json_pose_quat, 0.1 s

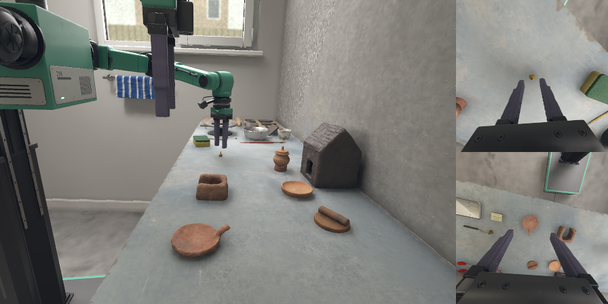R 398 -333 247, 0 0 -100, 0 100 0, 80. L 534 161 52, 0 0 -100, -58 82 0, 32. Camera 441 -699 284, 13 95 -29, 99 -13 3
{"right": {"position": [0.398, -0.333, 0.247], "rotation": [0.001, 0.000, -1.000, -0.001], "gripper": 0.080}, "left": {"position": [0.534, 0.161, 0.052], "rotation": [0.002, -0.304, 0.953, 0.001], "gripper": 0.032}}

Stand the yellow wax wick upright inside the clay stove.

{"right": {"rotation": [0.000, 0.000, -1.000, 0.000]}, "left": {"position": [0.534, 0.161, 0.047]}}
